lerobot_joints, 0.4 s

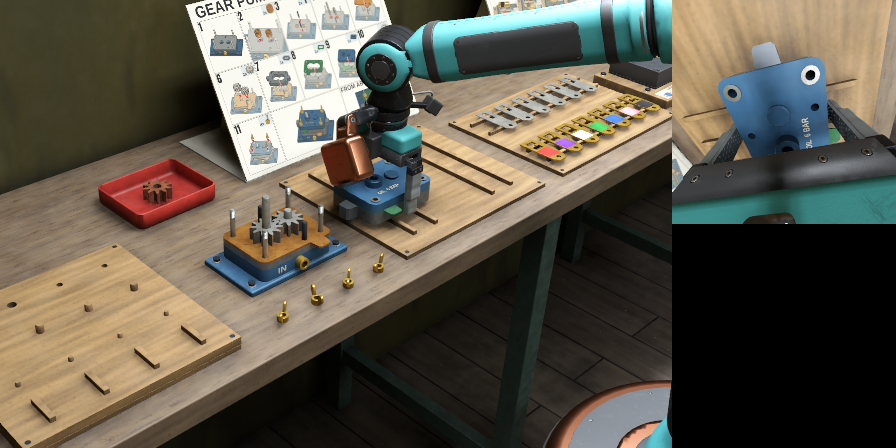R joints 35 -2 109 0 73 -64, 526 -321 32, 0 0 -100, -50 87 0, 110. Camera 937 951 795, -22 -82 -53, -97 24 3
{"j1.pos": 34.7, "j2.pos": -1.9, "j3.pos": 109.0, "j4.pos": 0.3, "j5.pos": 72.8, "j6.pos": -64.4, "grip.pos": 100}

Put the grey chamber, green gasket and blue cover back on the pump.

{"j1.pos": 34.6, "j2.pos": -1.9, "j3.pos": 109.0, "j4.pos": 0.1, "j5.pos": 72.8, "j6.pos": -64.0, "grip.pos": 80}
